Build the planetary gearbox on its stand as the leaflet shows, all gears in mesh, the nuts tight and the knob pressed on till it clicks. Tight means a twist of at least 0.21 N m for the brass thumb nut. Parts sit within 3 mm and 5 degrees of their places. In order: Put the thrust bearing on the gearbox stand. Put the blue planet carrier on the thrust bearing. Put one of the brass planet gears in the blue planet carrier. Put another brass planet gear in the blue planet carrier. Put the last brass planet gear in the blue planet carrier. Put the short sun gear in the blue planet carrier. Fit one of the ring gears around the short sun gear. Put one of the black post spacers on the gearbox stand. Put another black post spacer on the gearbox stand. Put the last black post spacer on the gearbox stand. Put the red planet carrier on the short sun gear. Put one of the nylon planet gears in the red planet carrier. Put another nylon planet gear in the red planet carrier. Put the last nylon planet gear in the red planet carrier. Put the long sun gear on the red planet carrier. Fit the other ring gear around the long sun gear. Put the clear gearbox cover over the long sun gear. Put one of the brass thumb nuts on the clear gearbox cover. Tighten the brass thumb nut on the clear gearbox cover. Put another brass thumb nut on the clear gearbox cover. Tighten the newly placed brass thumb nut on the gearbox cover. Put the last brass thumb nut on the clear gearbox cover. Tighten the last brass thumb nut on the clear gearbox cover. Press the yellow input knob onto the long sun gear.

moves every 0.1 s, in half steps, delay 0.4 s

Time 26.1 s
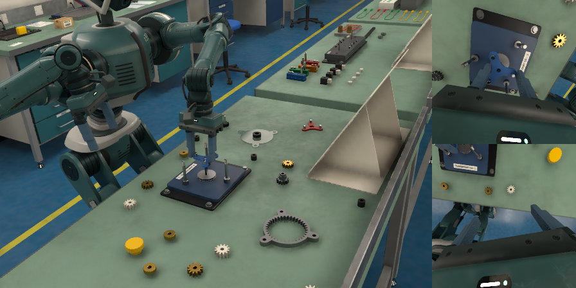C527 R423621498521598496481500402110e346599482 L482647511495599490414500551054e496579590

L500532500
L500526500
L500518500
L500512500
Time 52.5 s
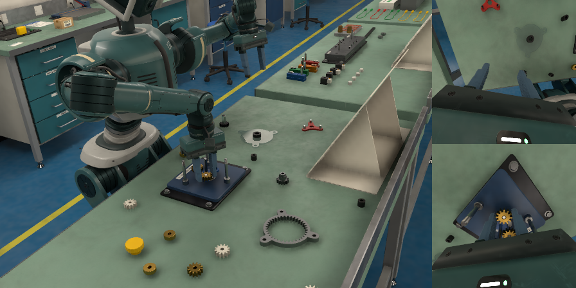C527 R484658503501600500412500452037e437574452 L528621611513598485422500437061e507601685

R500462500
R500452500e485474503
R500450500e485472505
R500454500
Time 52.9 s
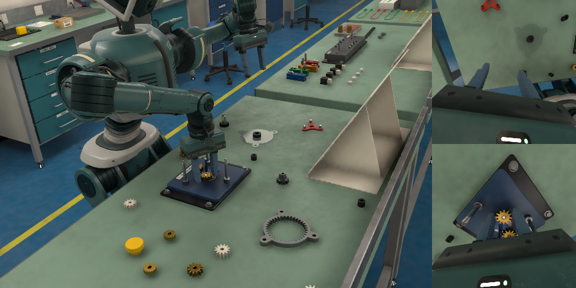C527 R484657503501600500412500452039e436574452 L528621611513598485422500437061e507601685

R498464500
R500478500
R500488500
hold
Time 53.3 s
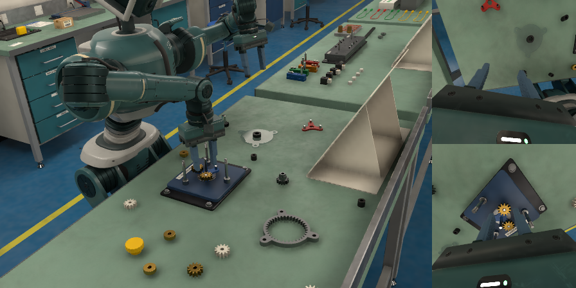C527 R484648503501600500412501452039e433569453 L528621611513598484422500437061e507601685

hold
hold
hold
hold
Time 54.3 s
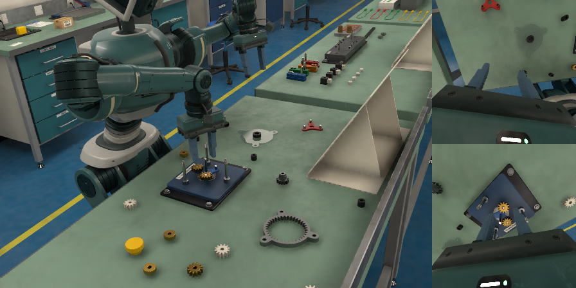C527 R484642500500600500413500450044e430567452 L528621611513598484422500437061e507601685

R495518391498478500500e449522488
R495516391498476500500e459522492
R493516391498476500500
R493516391498478500500
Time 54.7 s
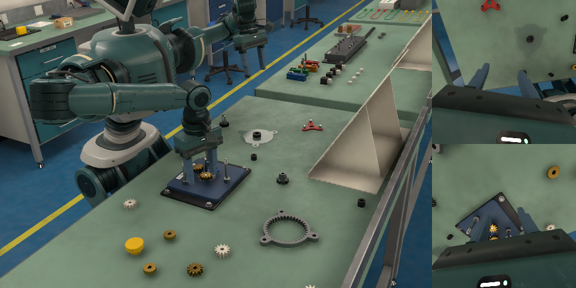C527 R483646480500600501421500438057e419574447 L528621611513598484422500437061e507601685

R495518389500478500500
R496516393500476500500
R495516403498478500500
R494516415498482500500
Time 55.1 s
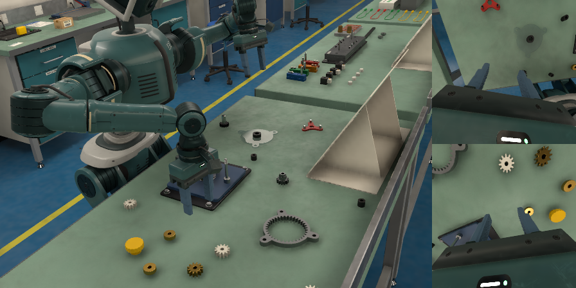C527 R481649455500600500434500425057e409579445 L528621611513598484422500437061e507601685

R497520434498486500500e513506498
R499524453498490500500e515504499
R501522476498494500500
R502520492
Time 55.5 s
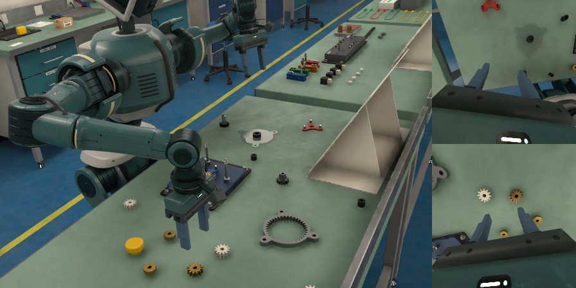C527 R480653433500600501447501415057e407584444 L528621611513598484422500437061e507601685

hold
R500502500
R500500500
hold
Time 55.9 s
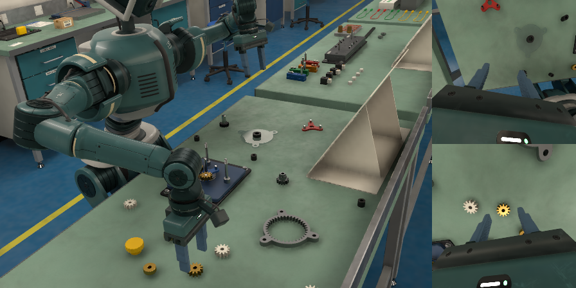C527 R479658424500600501452500412057e409585444 L528621611513598485422500437061e507601685

hold
R499512504500500500494
R496522507
R497526506
R500526502500500500494
R502522500
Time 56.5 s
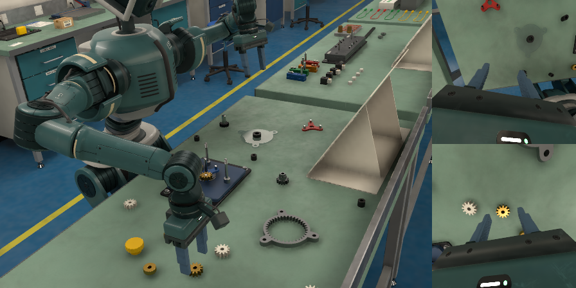C527 R479659424500600500452500412057e409586444 L528621611513598485422500437061e507601685

R500516498500500500497
hold
R500502500
R500500502500500500494
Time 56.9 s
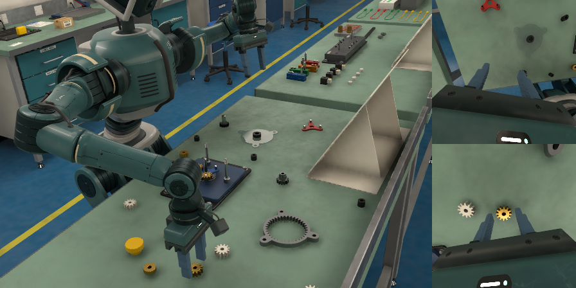C527 R479665425500600500452500412045e410587443 L528621611513598485422500437061e507601685

hold
R500500500500500500494
hold
R500500498500500500494
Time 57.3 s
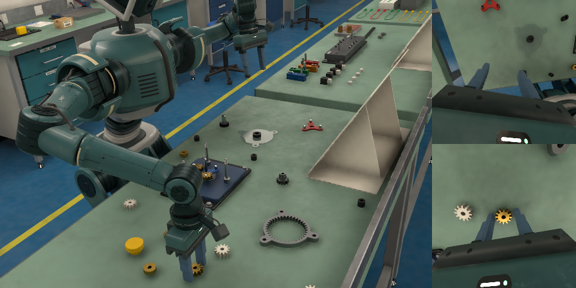C527 R479667425500600500452500412042e410588443 L528621611513598485422500437061e507601685

hold
R500498500500500500494
R500484502
R500468500
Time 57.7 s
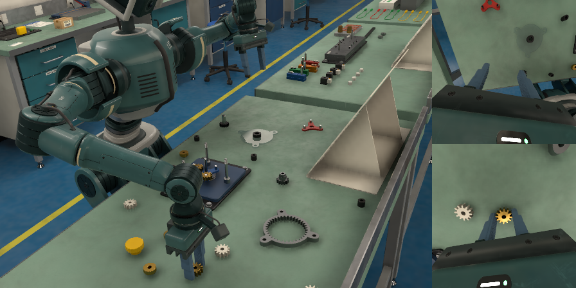C527 R479667425500600500452500412033e410588443 L528621611513598485422500437061e507601685

R500456500
R500456500
R500466500
R500480500
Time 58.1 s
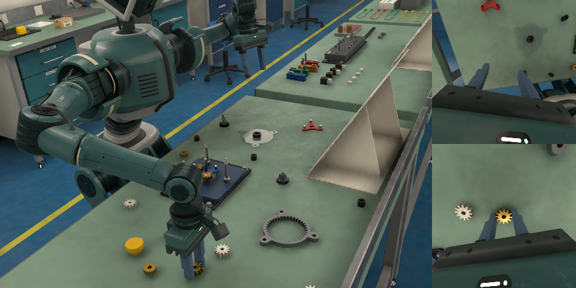C527 R479665425500600500453500412032e410588443 L528621611513598485422500437061e507601685

R502490500
hold
hold
hold
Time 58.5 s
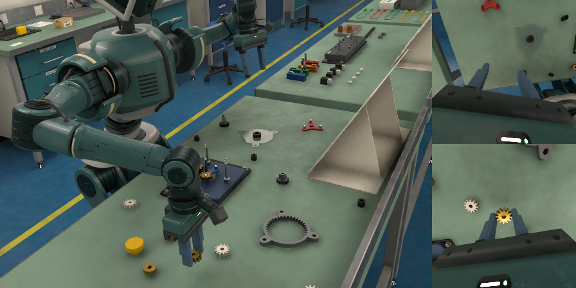C527 R479657425500600500452500412032e408585444 L528621611513598485422500437061e507601685

R500480502
R499458504498498500500e495480503
R502440523500492500500
R505434548500486502500
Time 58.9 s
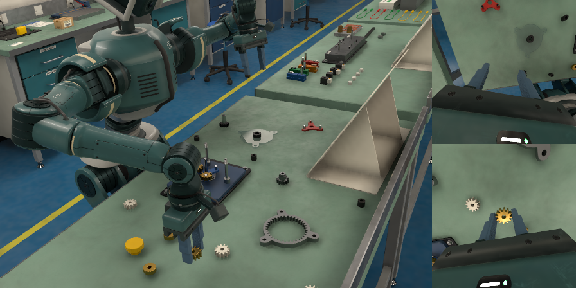C527 R479655425500600500452500412032e408585444 L528621611513598485422500437061e507601685

R509452577500476502500
R513478600500468500500
R513494609502466500500
R513500611502466500500e522484504
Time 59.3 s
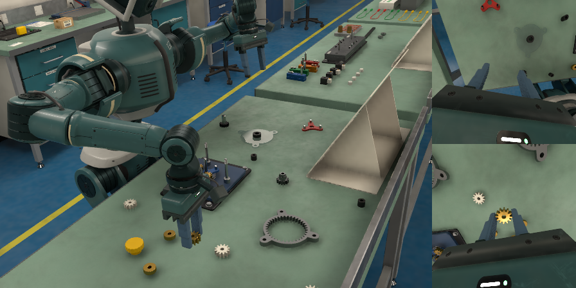C527 R480645428500600500456500410032e407582444 L528621611513598485422500437061e507601685

R515502609502466500500
R515500611502466500500
R513502613500466500500
R513502611500464500500
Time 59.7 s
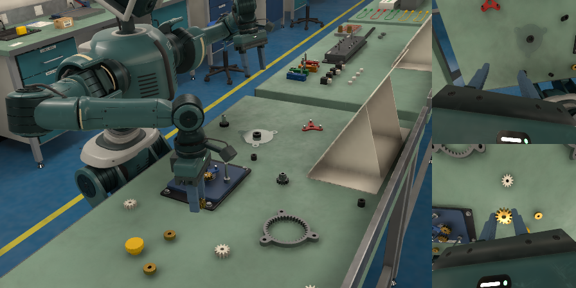C527 R482640450500600499479499402032e407579445 L528621611513598485422500437061e507601685

R515500611502464500500e562476516
R515500609502466500500
R514500607502468500500
R513502602502468500500
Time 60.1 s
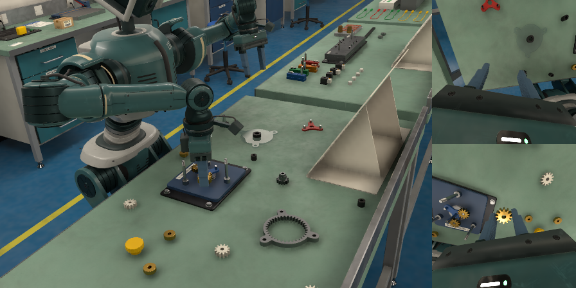C527 R485641475500600499505499400032e415575446 L528621611513598485422501437061e507601685

R512508586500472500500
R507516567500478500500e552492526
R505526548502486500500
R504530531502492500500
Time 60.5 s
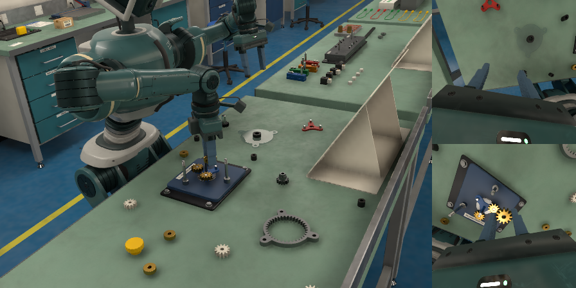C527 R489641499499600500531500405032e430571451 L528621611513598485422501437061e507601685

R503536517500494500500
R500538508
R501532504
R500522500
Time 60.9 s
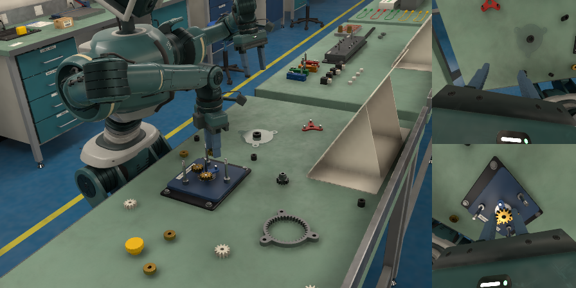C527 R490645513499600500545500411032e443569457 L528621611513598485422500437061e507601685

hold
R500502500
hold
hold
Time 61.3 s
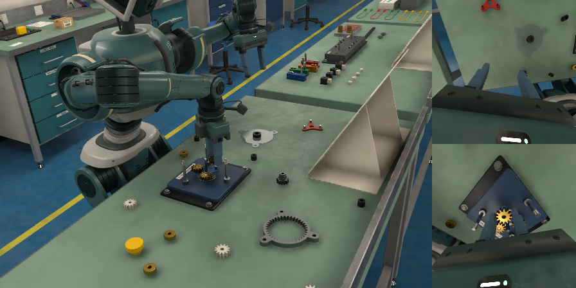C527 R490653514499600499547500412032e448573458 L528621611513598485422500437061e507601685

hold
R502502500503498496500
R504506499503498494500
R502508498
R500510500
R500512500
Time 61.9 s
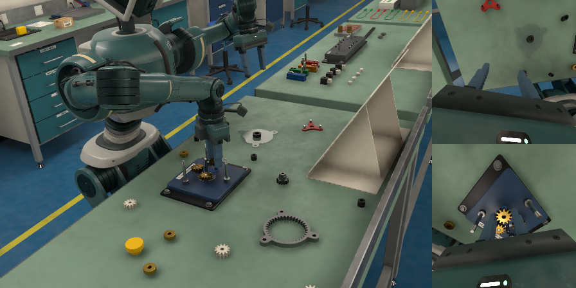C527 R490653514499600499547500412032e448574458 L528621611513598485422500437061e507601685

R500512500
R500512500
R500510500
R500506500
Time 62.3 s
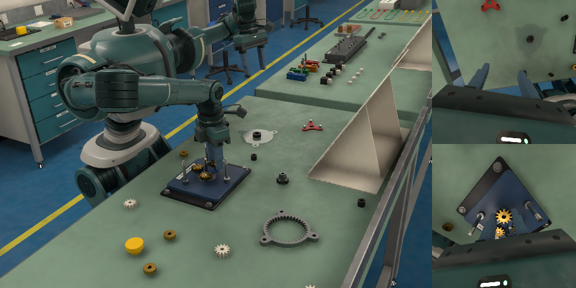C527 R491655514502600501547500412032e447575457 L528621611513598484422500437061e507601685

hold
hold
R500502500500500500514
R500502500500500498507
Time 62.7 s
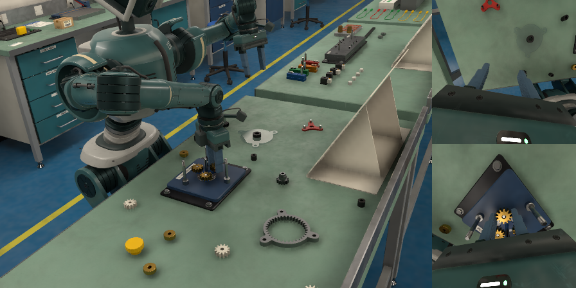C527 R491658514502600501547500412032e448576457 L528621611513598485422500437061e507601685

hold
hold
R500492500
R500478500
R500464500
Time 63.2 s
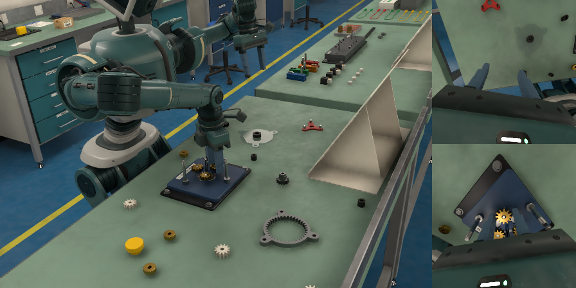C527 R491658514502600501547500412039e448577457 L528621611513598485422500437061e507601685

R500452500
R500448500e487470504
R500452500
R500464500
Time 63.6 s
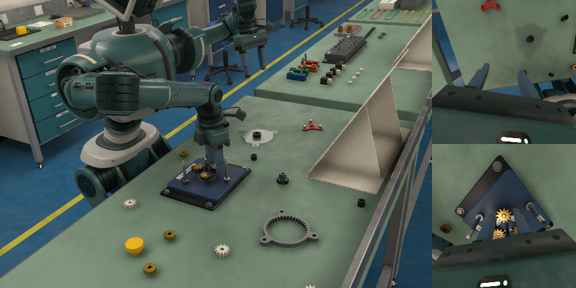C527 R491656514502600501547500412039e447576457 L528621611513598485422500437061e507601685

R500478500
R502488500
R500496500
hold
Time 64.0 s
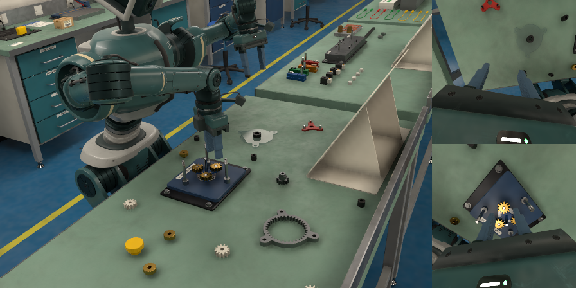C527 R491645514503600501547500412039e444570457 L528621611513598485422500437061e507601685

hold
hold
hold
R517496497500500502506
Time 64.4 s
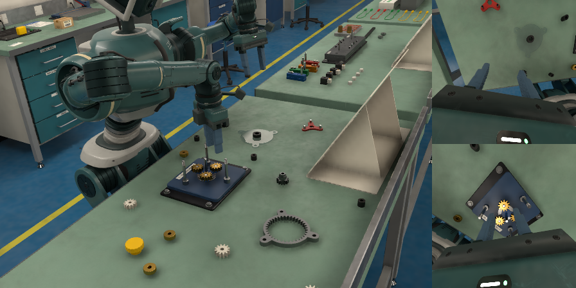C527 R491642514502600501547500412039e443569457 L528621611513598485422500437061e507601685

R536492493500496502500
R561492490500492500500
R584496486500490500500
R597500484500490502500
R603500484498488502500
R601500483498488500500e557514544
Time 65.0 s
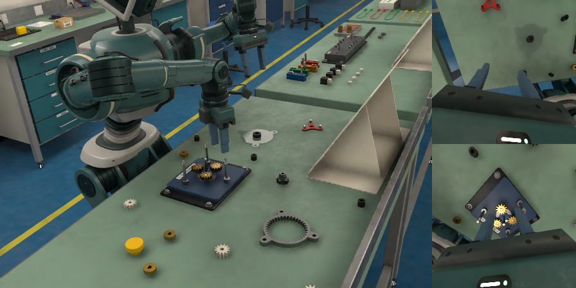C527 R496641513501600501549500413045e445569458 L528621611513598485422500437061e507601685

R595504484498490500500e552516545
R578514485498492500500e545522539
R561526490498492498500
R542536492498494498500
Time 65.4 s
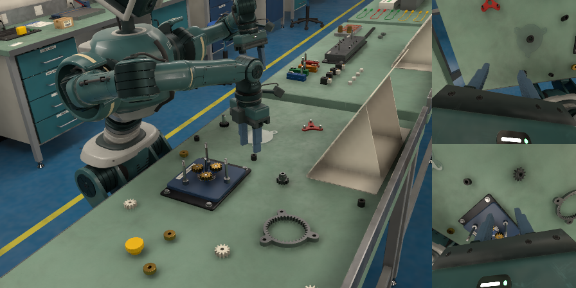C527 R518641510500600501556501417045e456573465 L528621611513598485422501437061e507601685

R525542495
R515544497
R507544497
R502534500500498500500
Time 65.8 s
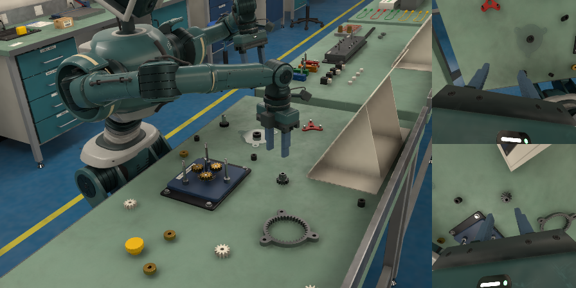C527 R534645507499600500562501421045e467577473 L528621611513598485422501437061e507601685

R502522500
R500510500
hold
hold
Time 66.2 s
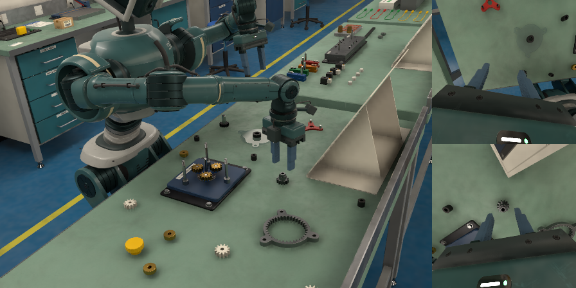C527 R536654506500600500562500422045e470583475 L528621611513598485422501437061e507601685

hold
hold
R498510500500500500494
R498522502
R498526502500500500494
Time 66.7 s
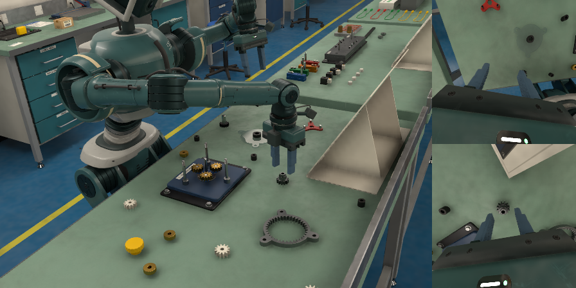C527 R536656506500600500563500422045e470585475 L528621611513598485422500437061e507601685

R498526502500500500494
R500522500500500500493
R500516500
R500508500
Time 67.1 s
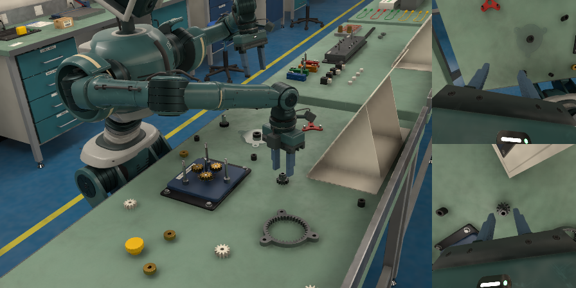C527 R536659506500600500563500422036e470586475 L528621611513598485422500437061e507601685

hold
R500500500500500500494
hold
R500500500500500500494
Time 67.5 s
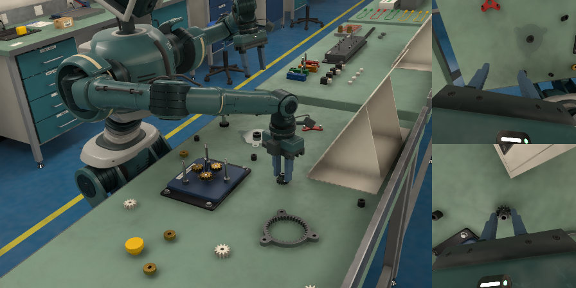C527 R536664507500600500563500422030e471588475 L528621611513598484422500437061e507601685

hold
R500500500500502500494
hold
R500498500500500500494
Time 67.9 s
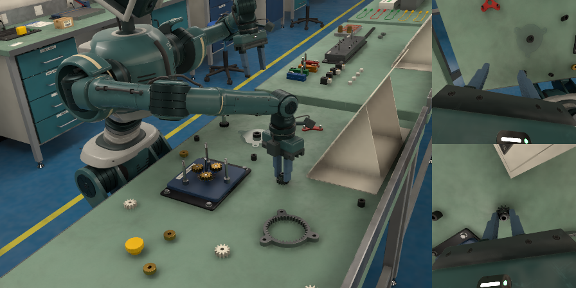C527 R536664507500600500563500422020e471589475 L528621611513598485422500437061e507601685

R500484500
R500468500
R500458500
R500454500
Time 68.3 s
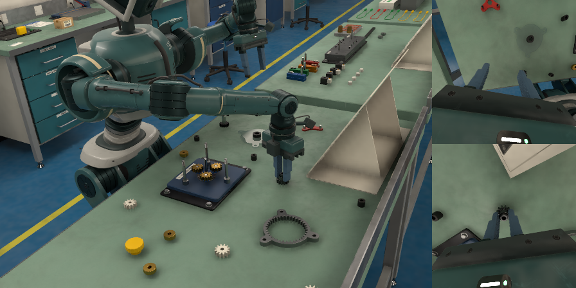C527 R536664507500600500562500421020e471589475 L528621611513598485422500437061e507601685

R500466500
R500480500
R500490500
hold
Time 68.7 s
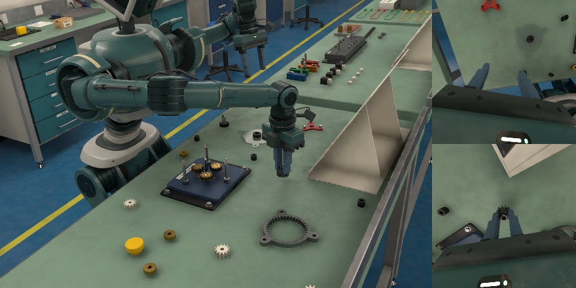C527 R536656506500600500562500422020e470586475 L528621611513598485422500437061e507601685

hold
hold
R500480500
R498454502
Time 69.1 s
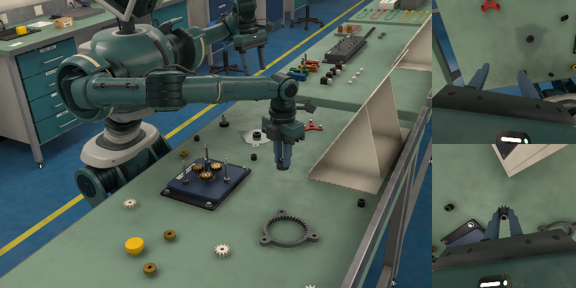C527 R536652506500600500562500422020e469583475 L528621611513598485422500437061e507601685

R484428501500498498500
R463420503500494500500e467448481
R430440505500488502500
R401468507500484502500
R386488508502482500500
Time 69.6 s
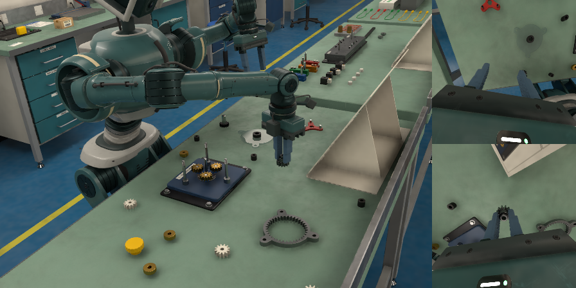C527 R536647507500600500562500422020e469581475 L528621611513598485422500437061e507601685

R382498509502480500500
R386502508500482502500
R395504508500482502500e439490466
R411508507502484502500
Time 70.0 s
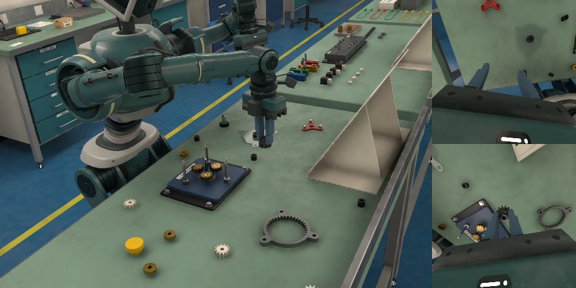C527 R521635508500600499569499427020e458571467 L528621611513598484422500437061e507601685

R427514506502488502500
R450524504500492502500
R469530504500496502500
R483528503
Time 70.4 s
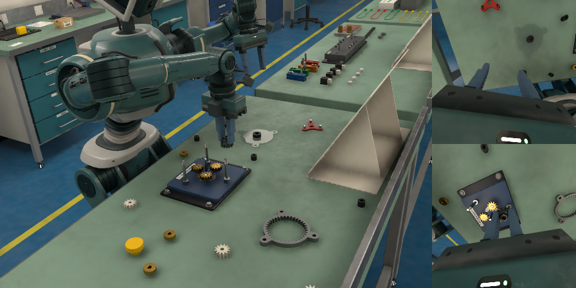C527 R497634509501600500578499438020e443569457 L528621611513598484422500437061e507601685

R494522499
R500512500
hold
hold
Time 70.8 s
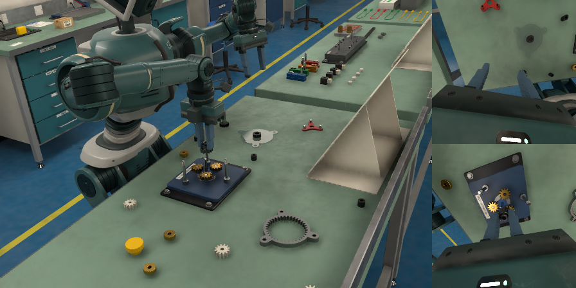C527 R485639510500600500582500443020e437570454 L528621611513598484422500437061e507601685

hold
hold
R500506500500498500500
R500512498
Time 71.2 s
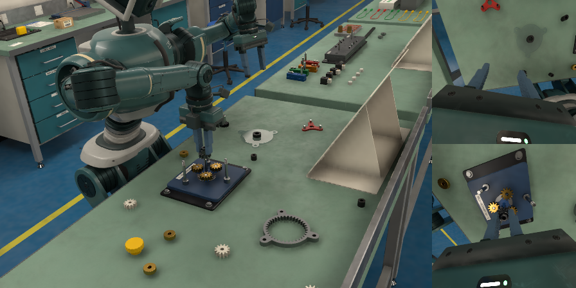C527 R484642510500600500582500443020e438572453 L528621611513598485422500437061e507601685

R500514498
R500516500
R500526502
R500534500
R500524500
R500508500
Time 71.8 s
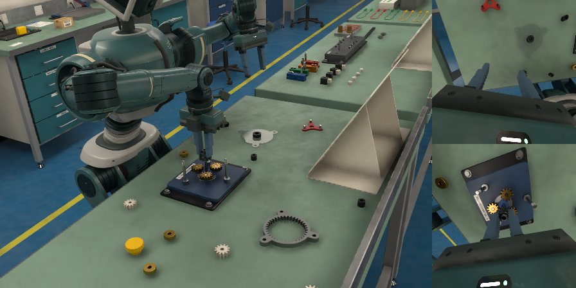C527 R484644510500600500583500444020e438573453 L528621611513598485422500437061e507601685

R500494500
R500486500e497486504
R500482500
R500484500
